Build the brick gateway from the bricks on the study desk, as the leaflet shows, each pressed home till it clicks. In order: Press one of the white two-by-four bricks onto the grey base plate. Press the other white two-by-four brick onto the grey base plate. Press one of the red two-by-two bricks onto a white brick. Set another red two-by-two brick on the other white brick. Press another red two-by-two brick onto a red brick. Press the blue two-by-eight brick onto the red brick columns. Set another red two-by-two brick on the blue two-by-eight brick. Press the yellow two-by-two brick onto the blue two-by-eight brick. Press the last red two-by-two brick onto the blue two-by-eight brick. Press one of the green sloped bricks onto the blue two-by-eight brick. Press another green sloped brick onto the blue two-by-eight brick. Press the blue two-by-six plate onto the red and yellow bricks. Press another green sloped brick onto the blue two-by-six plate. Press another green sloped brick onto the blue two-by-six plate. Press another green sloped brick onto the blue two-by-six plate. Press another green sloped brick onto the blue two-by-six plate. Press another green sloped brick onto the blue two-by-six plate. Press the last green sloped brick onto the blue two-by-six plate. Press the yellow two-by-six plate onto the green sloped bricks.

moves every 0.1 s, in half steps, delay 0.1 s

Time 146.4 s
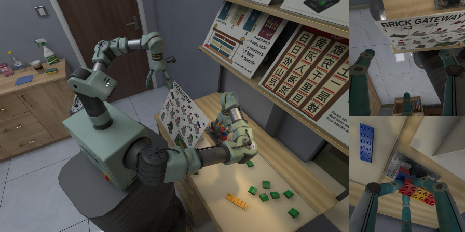C543 R552708434498600505459495591026t500482644i521510645m480510646e551656361 L466649481500600500575500434142t500582647i571459647m429459647e397601489

E561503
E591504
R498498498 E605505
E598504
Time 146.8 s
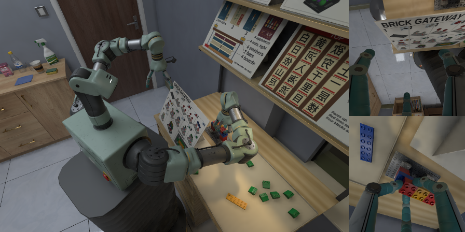C543 R552708434498600505459495591026t500482644i521510645m480510646e551656360 L466649481500600500575500434142t500582647i571459647m429459647e397601489

Rm529487482 E571503
hold
hold
hold
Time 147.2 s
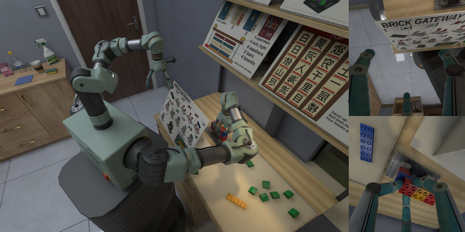C543 R552708434498600505459495591026t500482644i521510645m480510646e551656360 L466649481500600500575500434142t500582647i571459647m429459647e397601489

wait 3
Rt500516491i473488484m528487483
Rt500508496i486494494m514493494
Rt500499500i500500501m500500501
Rt500498500i501501500m499501500
Rt500498500i502501500m498501500
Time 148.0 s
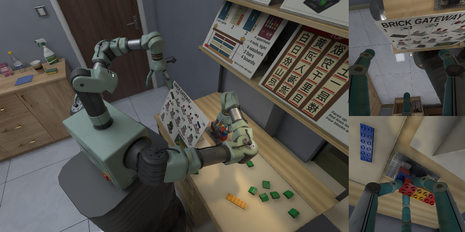C543 R552708434498600505459495591029t500481644i522511646m478510647e551656360 L466649481500600500575500434142t500582647i571459647m429459647e397601490

Rt500497500i503502499m498502499
Rt500491501i506504500m494504500
Rt500487503i506505501m494505500
Rt500485503i503503501m496504500
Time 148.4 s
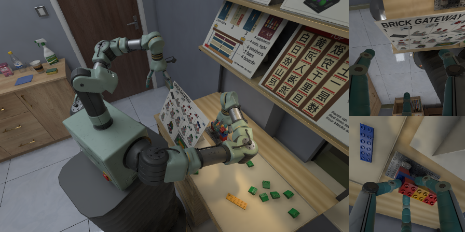C543 R552708434498600505459495591039t500476643i527514645m474513646e551656360 L466649481500600500575500434142t500582647i571459647m429459647e397601489

Rt500492502i501502501
Rt500499501
hold
Rm500500501
R498484499
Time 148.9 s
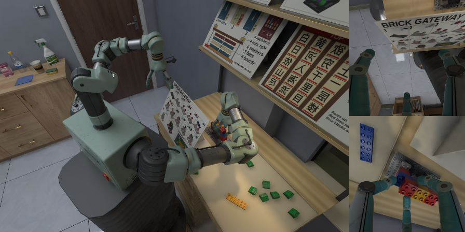C543 R552708434498600505459495591050t500467647i529516647m472516646e551656360 L466649481500600500575500434142t500582647i571459647m429459647e397601489

R498462499e507468505
R498448499e510454508
R499444497
R499456497
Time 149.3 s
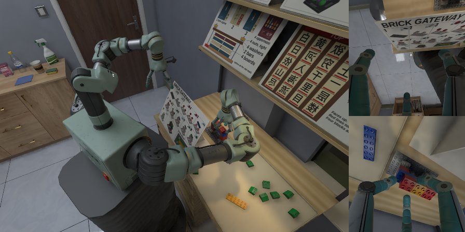C543 R552703434498600505459495591050t500467647i529516647m471516647e552652361 L466649481500600500575500434142t500582647i571459647m429459647e397601489

R499472497
hold
hold
R498496499
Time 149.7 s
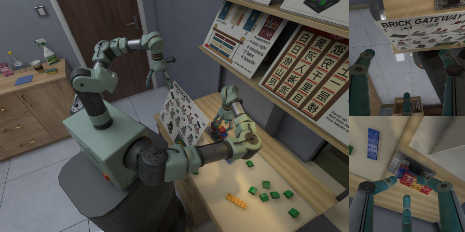C543 R552699434498600505459495591050t500467647i529516647m471516647e553648361 L466649481500600500575500434142t500582647i571459647m429459647e397601489

hold
Rm499501500
Rt500492502i507504502m493504502
Rt500476504i521512504m479512504
Rt500461502i534520502m466520502
Rt500464498i534520497m466520497
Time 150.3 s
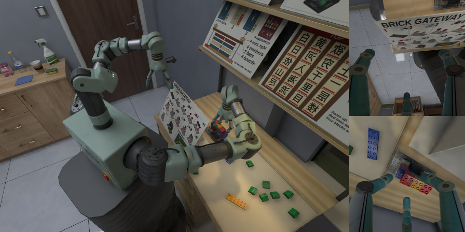C543 R552699434498600505459495591081t500451650i542524650m458524651e553648361 L466649481500600500575500434142t500582647i571459647m429459647e397601490

Rt500477496i523514495m477513495
Rt500486496
Rt500493498
Ri502501500
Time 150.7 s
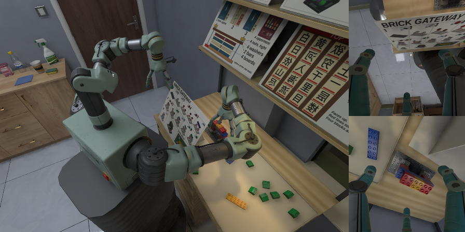C543 R552699434498600505459495591142t500418647i570541646m430540647e553648361 L466649481500600500575500434142t500582647i571459647m429459647e397601489

Rt500501500m499501500
R500500494500498500500t500508500i495497500m505498500
R512508475500490500500t500514500i489493500m511494500
R527520453501478498500t500512500i490494500
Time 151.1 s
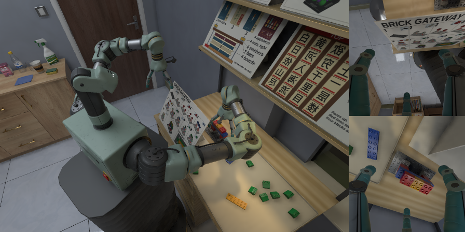C543 R552699434498600505458495591140t500422647i568539647m432539647e553648361 L466649481500600500575500434142t500582647i571459647m429459647e397601489

R546536421499460497500t500509500i490494500m509494500
R561548397499440497500t500506500i490494500m510494500
R573558378497420497500t500504500i490494500m510494500
R578562371498408495500t500505500i490494500m510494500
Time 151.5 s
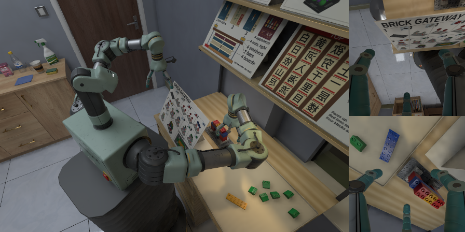C543 R560705421498600504438496578111t500435647i554531647m446531647e555649351 L466649481500600500575500434142t500582647i571459647m429459647e397601490

R578562370498404495500t500506500i490494500m510494500
R574560374495410496500t500508500i490494500m510494500
R567552387495426496500t500509500i490494498m510494498
R557548404497444497500t500509500i490494494m510494494
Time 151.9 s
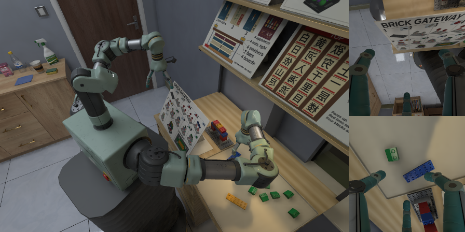C543 R573716401499600502407499537087t500443647i542524647m458524647e557649333 L466649481500600500575500434142t500582647i571459647m429459647e397601490

R539544433498466499500t500509500i490494490m510494490
R522542459498482499500t500508500i489494488m511494488
R507528481t500512494i490495492m510495492
Rt500512490i490495496m510495496
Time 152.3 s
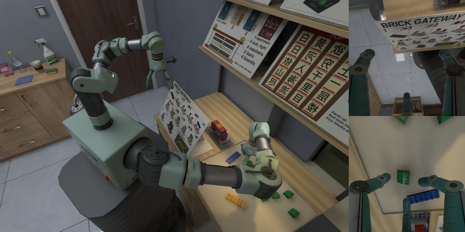C543 R579724390499600500402499518058t500454647i528516635m472516635e557650325 L466649480500600500575500434142t500582647i571459647m429459647e397601490

Rt500511488i491495499m509495499
Rt500511491i495497499m505497499
Rt500509495i495497499m505497499
Rt500507498i496497499m504497499
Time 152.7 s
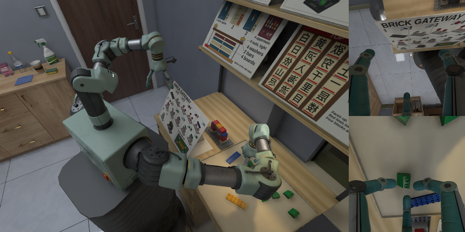C543 R580725390500600500402500518034t500470633i520511633m480511633e557651324 L466649481500600500575500434142t500582647i571459647m429459647e397601490

Rt500505500
Rt500505500i498499500m502499500
Rt500507500
hold
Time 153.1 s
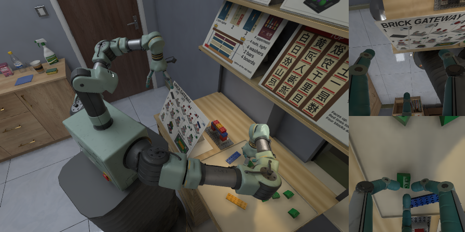C543 R580725390500600500402500518024t500477633i516509632m484509632e557651324 L466649481500600500575500434142t500582647i571459647m429459647e397601490

Rt500501499i498499499m502499499
Rt500501500i500500501m500500501
Rt500502499i498498499m502499499
R498500499t500505497i494496496m506496496
R498510499t500501500i501500500m499500500
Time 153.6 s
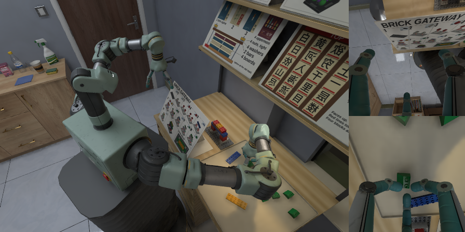C543 R580725390500600500402500518018t500482632i515508632m485508632e557651324 L466649481500600500575500434142t500582647i571459647m429459647e397601490

R499518502500498500500
R497516501
Rt500499501
hold
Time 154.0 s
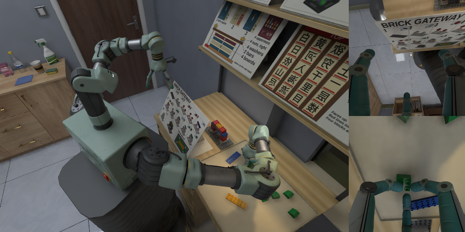C543 R580728390500600500401500517019t500482632i515508632m485509632e556652325 L466649481500600500575500434142t500582647i571459647m429459647e397601490

R498498499
hold
Rt500502500i499500500m501500500
Rt500505500i496498500m504498500
hold
Rt500499500i501500500m504498500
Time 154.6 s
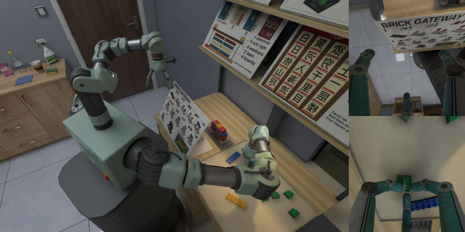C543 R580728390500600500401500517017t500484633i515509633m486508632e556653325 L466649481500600500575500434142t500582647i571459647m429459647e397601490

Ri501500499m504498500
Rm504498500
Rt500500501i499499499m500500499
R498486499t500503499i495497498m502499498
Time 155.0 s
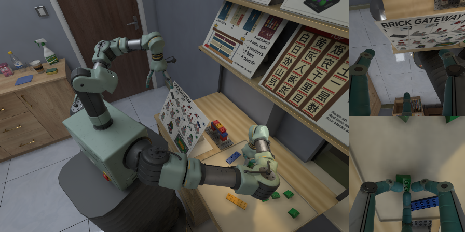C543 R580728390500600500401500517015t500483632i516509633m490506633e556653325 L466649481500600500575500434142t500582647i571459647m429459647e397601490

R498468499i496498498
R493442506501496498500i496498499m502499499
R486418518501492498500t500502499i497498499m502499499
R471402540500474500500t500504501i498499502m502499502
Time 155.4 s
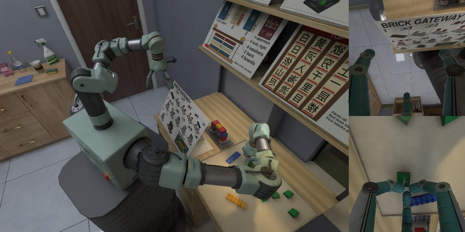C543 R579723390500600500401500516009t500486631i511507631m492505631e557651324 L466649481500600500575500434142t500582647i571459647m429459647e397601490

R455394566500452500500i498499502m502499502
R443398587500430500500t500503502i497498502m502498502
R433406601500414500500t500504500i496498500m504498500
R430422610500402500500t500505500i495497500m503498500
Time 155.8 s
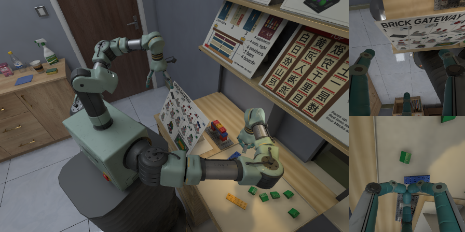C543 R573707401500600501401501489002t500490633i509505633m494504633e558643330 L466649481500600500575500434142t500582647i571459647m429459647e397601489

R425438617500394500500t500505500
R421458622498388499500t500502498i496498497m504498497
R419474625500386500500t500505496i493496494m508495494
R416490628500388500500t500506495i491495493m509494493
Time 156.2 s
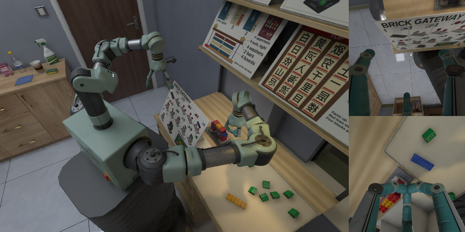C543 R561697420500600500424500435000t500492633i507504634m494504634e558636347 L466649481500600500575500434142t500582647i571459647m429459647e397601490

R415498630500392500500
R416504628500402500500
R420506623501412498500
R431514606503432499500
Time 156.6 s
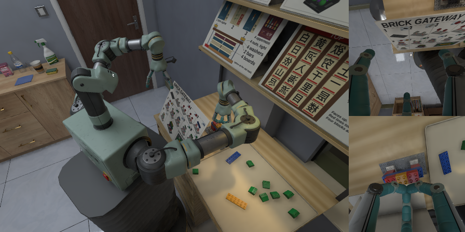C543 R548697441500600499473499404000t500493633i507503633m494503634e552633368 L466649481500600500575500434142t500582647i571459647m429459647e397601489

R443524587503452499500
R461534558502472501500
R478540530
R492532510
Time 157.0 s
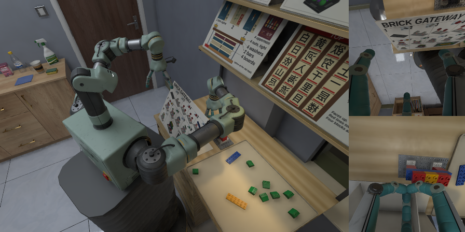C543 R539702455500600500500500400000t500493633i507503633m494503634e543634384 L466649481500600500575500434142t500582647i571459647m429459647e397601489

R497518501
hold
R499500497
hold
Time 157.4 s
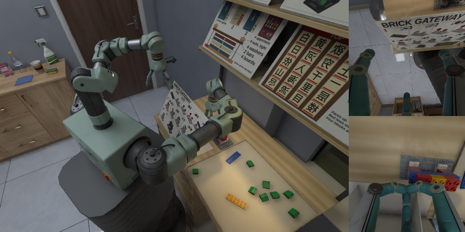C543 R539705456500600500501500400000t500493633i507503633m494503634e542637386 L466649481500600500575500434142t500582647i571459647m429459647e397601490

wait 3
R500498494
hold
hold
R500496496
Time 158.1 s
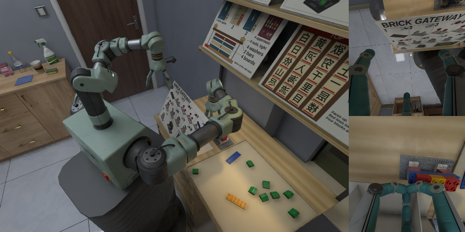C543 R539706456500600500501500400000t500493633i507503633m494503634e542637385 L466649481500600500575500434142t500582647i571459647m429459647e397601490

hold
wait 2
R508486484500506500500i492496494m509496494
R517476466500514500500t500501498i497499496m503499496
R539472433500534500500t500493499i504503498m495504498
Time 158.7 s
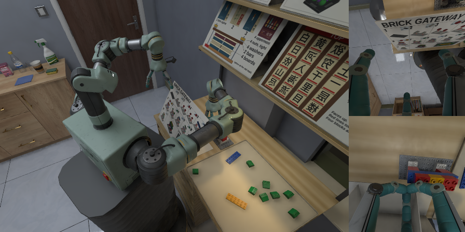C543 R539705455500600500499500400000t500493633i507503633m494503634e542637385 L466650481500600500575500434142t500582647i571459647m429459647e397601490

R557478402500554500500t500490500i508505499m491506499
R574496376500580500500t500491501i508505500e558518383
R581514362500600500500
R585534359500616500500
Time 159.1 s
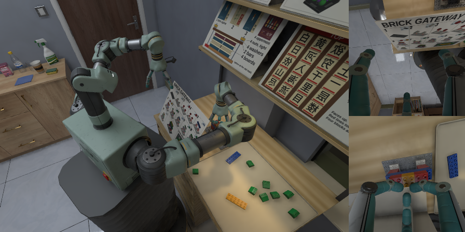C543 R549702440501600500468501405017t500483633i514508632m486508632e550635372 L466649481500600500575500434142t500582647i571459647m429459647e397601490

R585544359500626500500
R584550361500630500500
R581552362500628500500
R581552364500620500500
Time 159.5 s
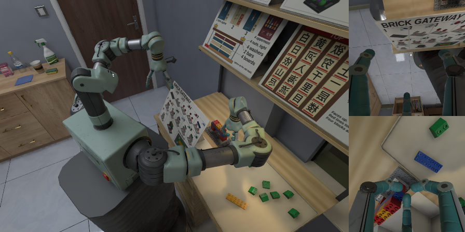C543 R563710417500600501415501448019t500482633i515509632m485509632e557642349 L466649481500600500575500434142t500582647i571459647m429459647e397601490

R578552370500608500500
R570546381500588500500
R559542398500566500500
R541540428500542500500
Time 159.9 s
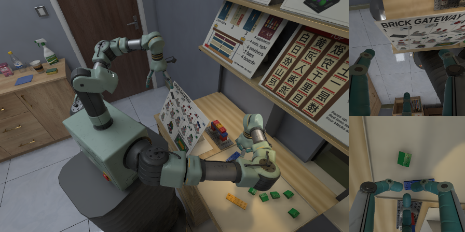C543 R575718397500600501400500504019t500482633i515509632m485509632e558648330 L466649481500600500575500434142t500582647i571459647m429459647e397601490

R524538456
R510528480
R503514493
hold
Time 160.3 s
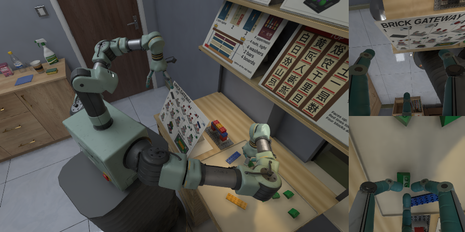C543 R580724390500600501402500517019t500482633i515509632m485509632e557651324 L466649481500600500575500434142t500582647i571459647m429459647e397601490

hold
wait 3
R496496500
R495496502
hold
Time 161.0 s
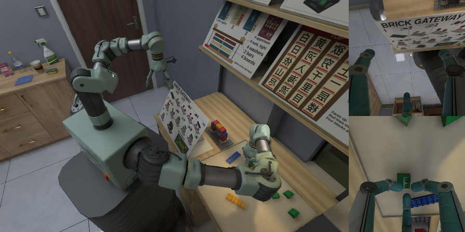C543 R580725390500600501401500517019t500482633i515509632m485509632e556652324 L466649481500600500575500434142t500582647i571459647m429459647e397601490

hold
hold
R498508499500496500500
R498518499500494500500
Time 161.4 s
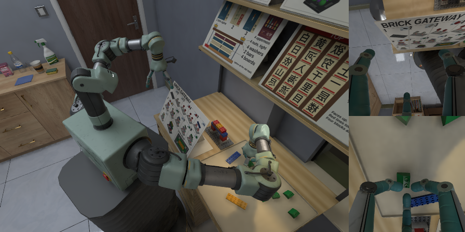C543 R580725390500600501401500517019t500482633i515509632m485509632e556652324 L466649481500600500575500434142t500582647i571459647m429459647e397601490

R498518499498494499500
hold
R498502499500498500500
hold
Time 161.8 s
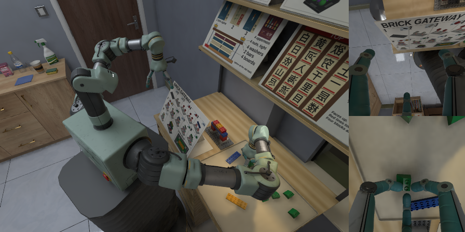C543 R580727390500600500401500514019t500482633i515509632m485509632e556653325 L466649481500600500575500434142t500582647i571459647m429459647e397601490

hold
hold
Rt500506500i496498500m504498500
hold
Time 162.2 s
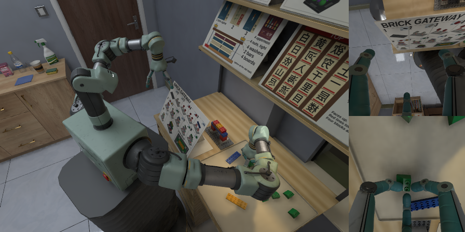C543 R580728390500600500401500514019t500482633i515509632m485509632e556653325 L466649481500600500575500434142t500582647i571459647m429459647e397601490

Rt500505500i496498500m504498500
Rt500505500i496497500m504497500
Rt500499500i496497500m500499500
Rt500500499i499499499m501499499
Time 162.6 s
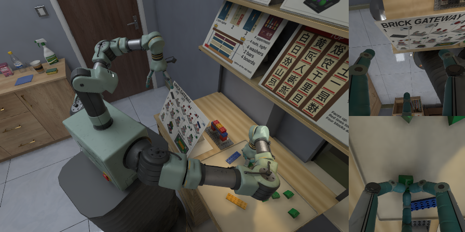C543 R580727390500600500401500514008t500489633i511507633m490506633e556653324 L466649481500600500575500434142t500582647i571459647m429459647e397601490

Rt500502498i498498497m503499497
Rt500503498i497499497m504498497
Rt500503498i497498498m504498498
Rt500502499i497498498m504498498
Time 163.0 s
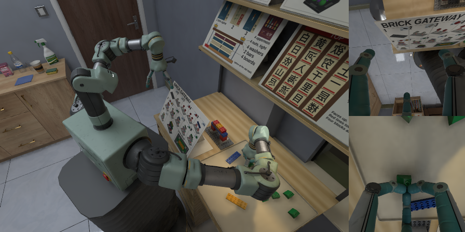C543 R580728390500600500401500514005t500490631i510505631m491505631e556653325 L466649481500600500575500434142t500582647i571459647m429459647e397601490

R498496499t500503499i496498498m505498498
R498492499i495498497m505498497
R498488499
R498480499t500503498
R498476499
R498470499
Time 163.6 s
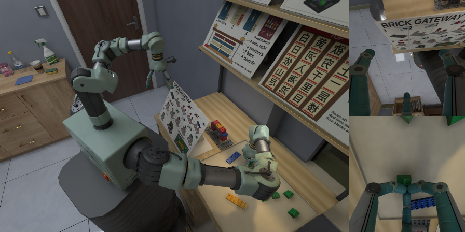C543 R580727390500600500401500514004t500490632i510505631m491505632e556652324 L466649481500600500575500434142t500582647i571459647m429459647e397601490

R498468499
R498474499
hold
R496492499
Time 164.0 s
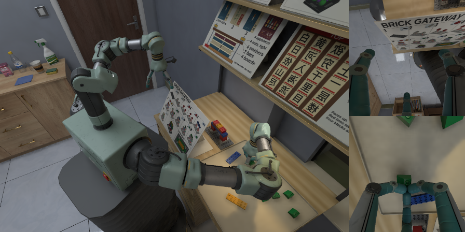C543 R580722390500600500401500514004t500490632i510505631m491505632e557650324 L466649481500600500575500434142t500582647i571459647m429459647e397601490

hold
hold
hold
R497480503
R493464512500496500500
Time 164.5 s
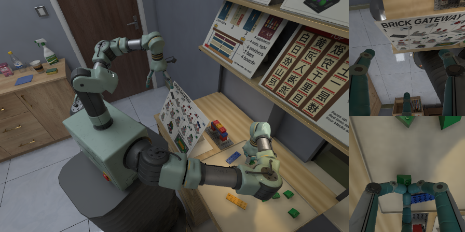C543 R580722390500600500401500514004t500490632i510505631m491505632e557650324 L466649481500600500575500434142t500582647i571459647m429459647e397601490

R483454538500484500500
R467452569500466500500
R454448602500442500500
R444444622498422499500
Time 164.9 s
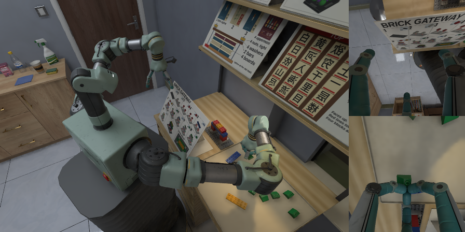C543 R577715397500600500400500503004t500490632i510505631m491505632e558648327 L466649480500600500575500434142t500582647i571459647m429459647e397601490

R441442636498404499500
R438440637500392500500
R438440639501384498500
R436440638501380498500
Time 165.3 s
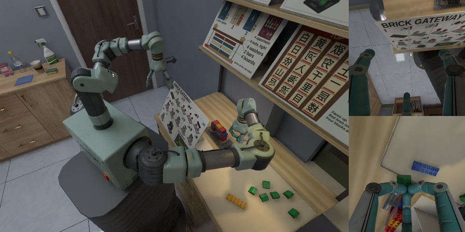C543 R568707418500600500412500452004t500490632i510505631m491505632e557642346 L466650481500600500575500434142t500582647i571459647m429459647e397601490

R430446636501382498500
R422454630500386500500
R408472615500400500500
R400488598502414501500
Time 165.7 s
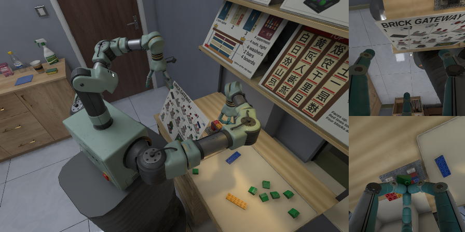C543 R557699440500600499460500408004t500490632i510505631m491505632e552635367 L466649481500600500575500434142t500582647i571459647m429459647e397601490

R404508576502436501500
R417522558502454501500
R446536535
R470540516500488500500
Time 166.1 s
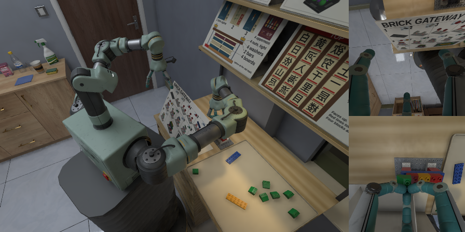C543 R542700453500600500495500400004t500490632i510505631m491505632e545633382 L466649481500600500575500434142t500582647i571459647m429459647e397601490

R490530505
R496516499
hold
hold
